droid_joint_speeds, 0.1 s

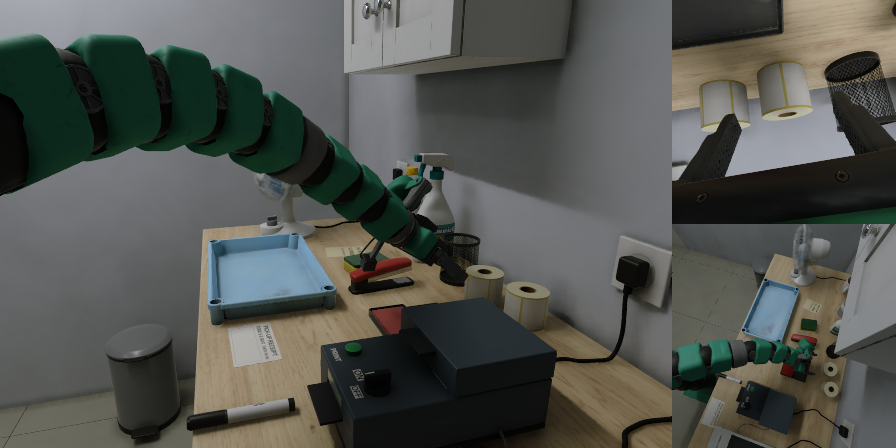R joints 2 22 -24 11 -31 9 65, 805 353 88, 74 9 -66, -14 99 -1, 85. Torso joints 404. Camera 402 -339 400, 25 93 -28, 96 -27 -1

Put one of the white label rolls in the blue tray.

[0.09, 0.07, 0.01, -0.07, -0.15, 0.02, 0.02, 0.23, 0.000]
